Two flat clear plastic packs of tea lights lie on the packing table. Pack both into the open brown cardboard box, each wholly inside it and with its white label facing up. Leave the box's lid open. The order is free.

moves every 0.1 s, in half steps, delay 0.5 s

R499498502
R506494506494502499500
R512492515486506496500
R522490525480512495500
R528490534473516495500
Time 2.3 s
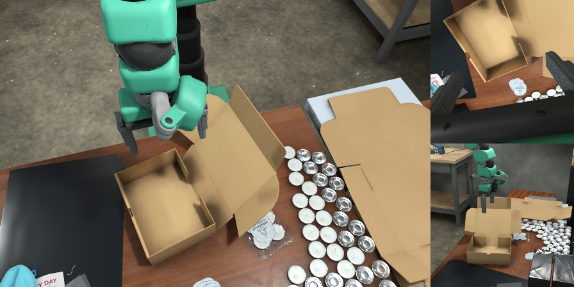C557 R480622331500600501596500526110e478522382

R534488540468516494500
R535486545468518494500
R538488545470520496500
R541490549472520497500
R546490554473522498500
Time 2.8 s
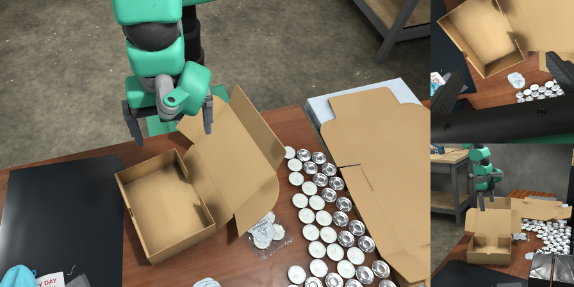C557 R485621336502599486598500519110e480516391

R551494562474524500500
R557498568476526501500
R560506574480528502500
R560516577485528502500
R560530577488528504500
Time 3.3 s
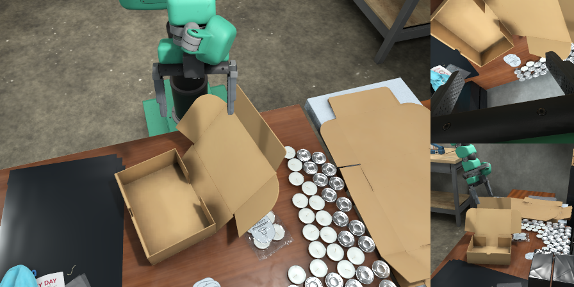C557 R495618348501591458600500501110e493509412

R560546570491524504500
R560562563493518503500
R552578546495512504500
R547592527495506504500
R533596504493502503500
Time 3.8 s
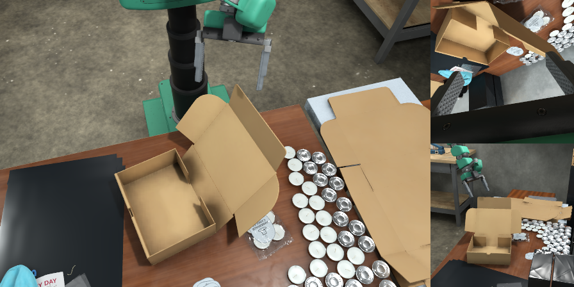C557 R510621367487581443597499476110e528517437

R517596484492500502500
R505596465492500502500
R494592452492500502500
R492578453494498501500
R488558462496498500500e483566466
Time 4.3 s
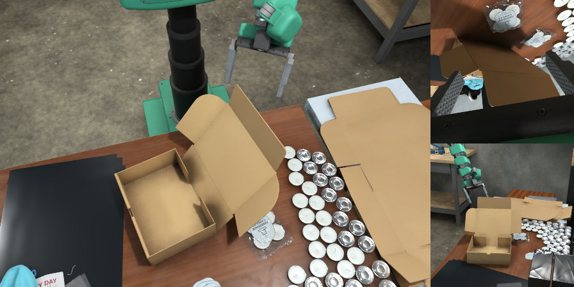C557 R523643376478576439594500466110e553544451

R495544466497498498500e487528445
R492538467494498501500e494512421
R491536469496500502500e495504405
R494530475e490508433
R498514487e492506467
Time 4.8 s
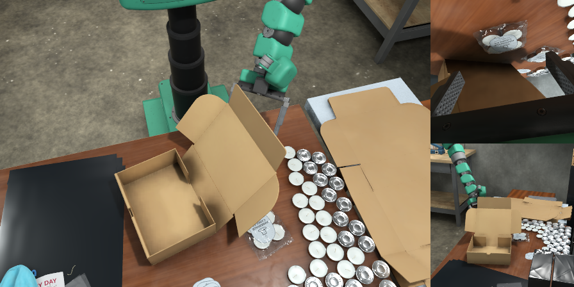C557 R522666367476572435594500465110e554573447

hold
hold
R501496498498500499500
R498504492
R489516479500498500500
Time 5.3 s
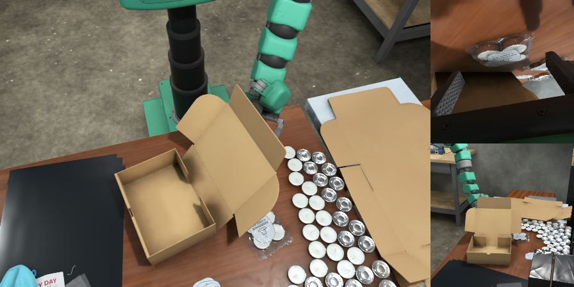C557 R520674360475570433594501466110e553575430

R482528468
R482530468500498500500
R486526473
R491518480
R497512486
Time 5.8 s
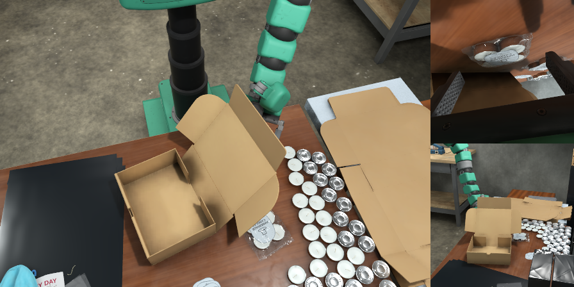C557 R520676358476569432594500466110e552576427

R497504493
hold
hold
hold
hold
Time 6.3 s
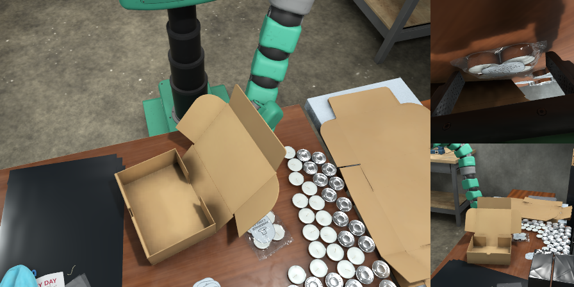C557 R517683351476569432594500467110e546580416

hold
R501496503
hold
R499496502
hold
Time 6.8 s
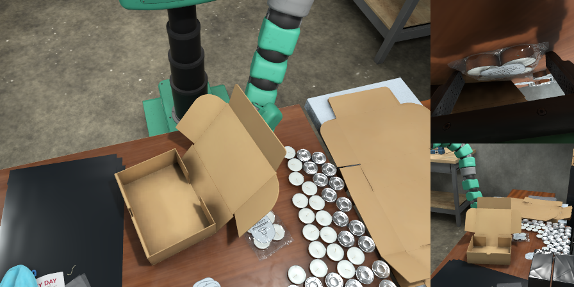C557 R516683351476569432594500467110e546581416

hold
R500496500500500500464
hold
hold
hold
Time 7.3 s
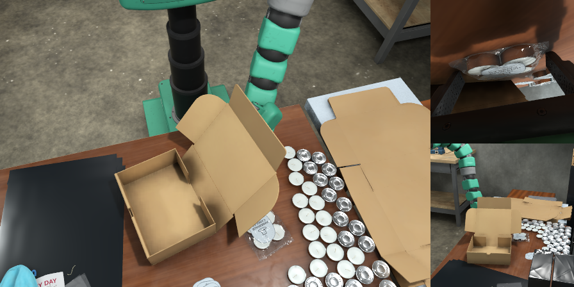C557 R516682351476569432594500467110e546580416

R501496503
R509484508500496500500
R519464514500490500500
R530440523500484500492e525460555
R537424532502480501500
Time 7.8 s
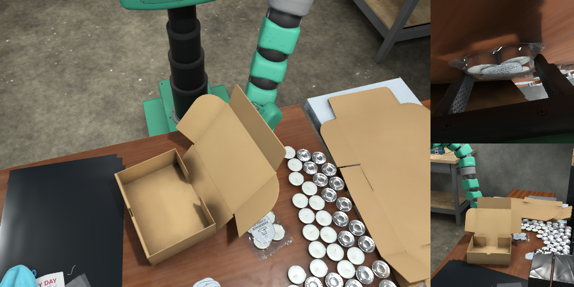C557 R516682351476569432594500467081e546580416

R540414539502476501500
R542408538502474501500
R543406536502474501500
R543404533502474501500
R540400527502474501506
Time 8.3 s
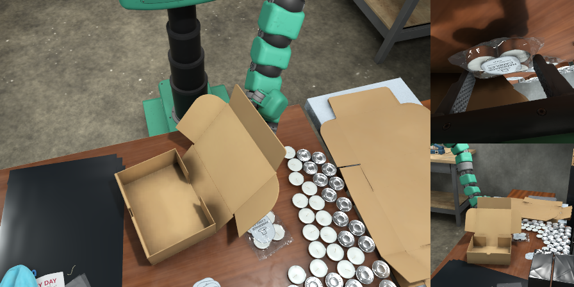C557 R523671356485570430598500478078e550572427

R537400520502474501500
R529396511502476501500
R521394501502478501500
R501398487502476501500
R483404471500476500500
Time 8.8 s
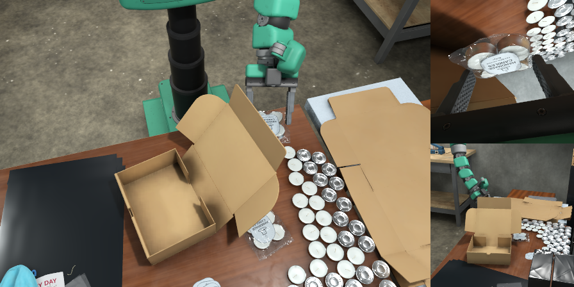C557 R534646364502571430600500503077e547546436

R457424452501478498500
R438452441501480498500
R425478435500482500500
R422496436500484500500
R419514436498488499500
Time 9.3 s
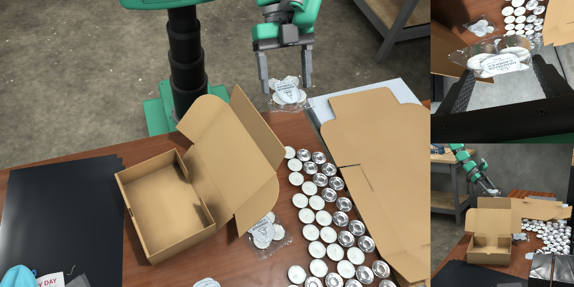C557 R536620363516572433597501524077e528519436

R421526437498490499500
R427542443500492500500
R429552444500494500500
R435556446497494501500
R437562449500496500500
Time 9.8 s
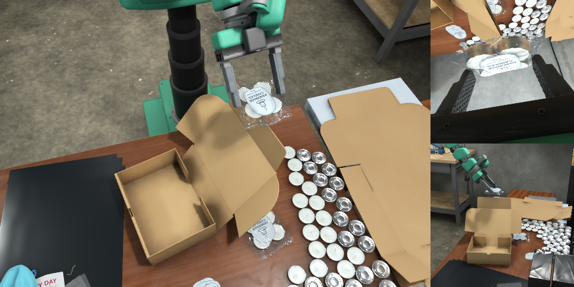C557 R517616346527573437592500539077e493513414

R441568454500496500500
R444572454
R448574454500498500508
R450574455
R451572461499500502500
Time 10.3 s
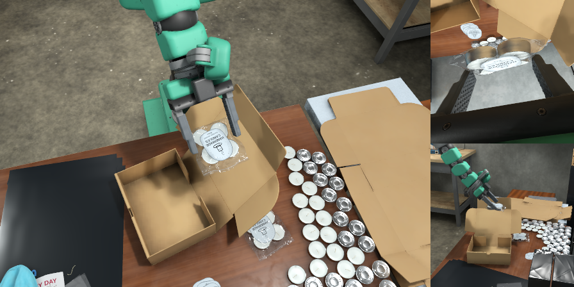C557 R498630331531574440589500545076e466528397

R457564459498500503506
R466554467501500503500
R477536476
R491516488
R500506496
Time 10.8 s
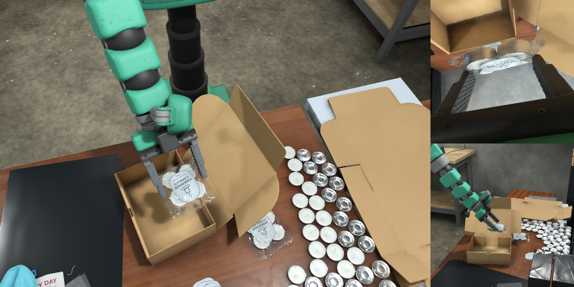C557 R484650320532574440588499547077e449551389

hold
hold
hold
hold
hold
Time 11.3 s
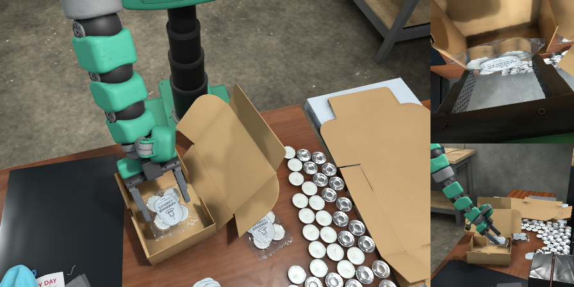C557 R477660314531574441588500547076e450557382

hold
hold
hold
R500522500507500504500
R500548500515500507500
R498562499518500509500
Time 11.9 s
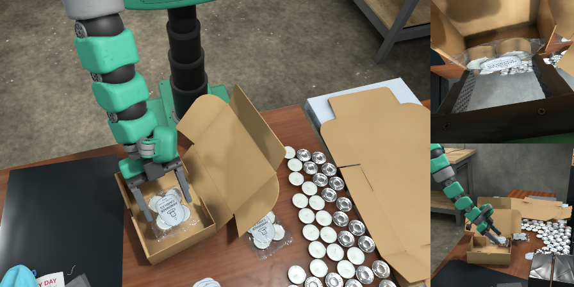C557 R478660314531574441588500547076e450557382

R498560499519502512500
R498554499515502509500
R499544497510500506500
R499534502
R500524500500500500521
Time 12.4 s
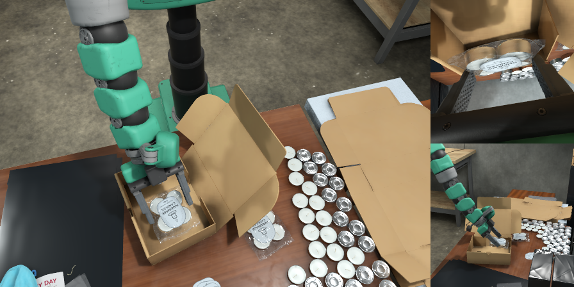C557 R478669314529580448588499547076e457561376

R498510499
hold
hold
R500496500
hold
